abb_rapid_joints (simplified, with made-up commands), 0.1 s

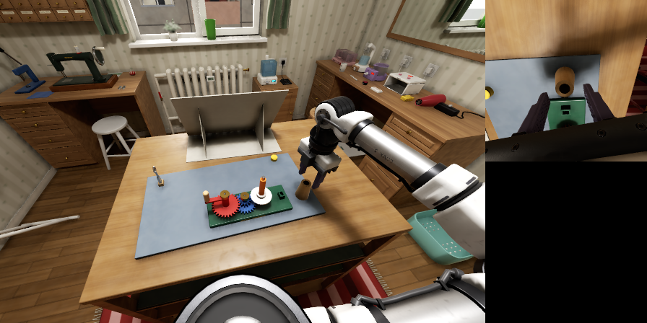R joints 86 100 -80 114 -77 95 95, 627 -208 107, 0 0 -100, -91 -41 0, 54. Torso joints 586. Base. Head 0 44. Camera 252 0 542, 72 0 -70, 0 -100 0
MoveAbsJ [86.4,99.7,-80.4,113.9,-77.1,94.8,94.8], v10, fine, tool0;
g_MoveTo 54.4;
Set_torso [586.4];
Set_base [0.0,0.0,0.0];
Set_head [-0.1,44.1];

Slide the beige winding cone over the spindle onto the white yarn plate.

MoveAbsJ [86.1,98.9,-81.7,114.2,-78.5,93.8,95.1], v60, fine, tool0;
Set_base [0.2,0.0,0.0];
